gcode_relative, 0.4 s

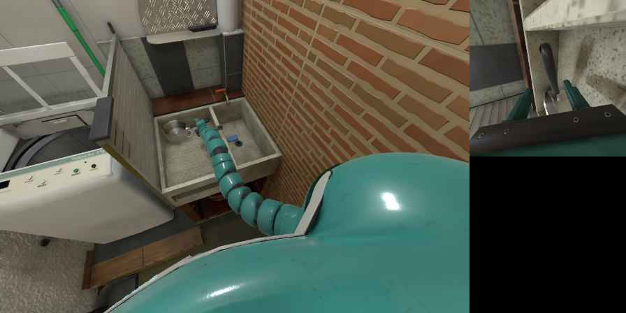R 861 -58 181, 91 16 -39, -36 -20 -91, 61. Camera 150 -27 848, 53 -19 -83, -34 -94 0

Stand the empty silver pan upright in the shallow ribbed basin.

G91 G1 X-34.7 Y-9.8 Z57.0 A0.6 B7.6 C-2.2 S71.3
